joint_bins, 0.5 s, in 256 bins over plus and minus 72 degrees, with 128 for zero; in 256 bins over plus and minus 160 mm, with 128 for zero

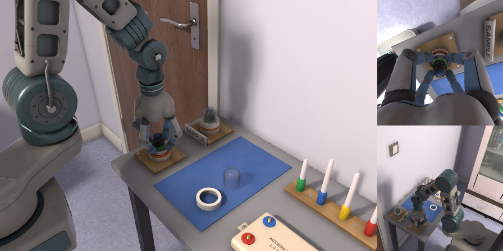R joints -24 27 10 140 0 29 66, 465 57 51, 0 -1 -100, 37 -93 1, 45, tips 0 -32 158, 32 0 157, 0 32 158, -32 0 157. Torso joints 524. Camera 75 -551 591, 52 64 -56, 75 -66 -4

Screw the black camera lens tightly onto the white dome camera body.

126 133 128 128 127 128 145 27 128 135 129 120 128 129 128 120 128 135 128 128 128
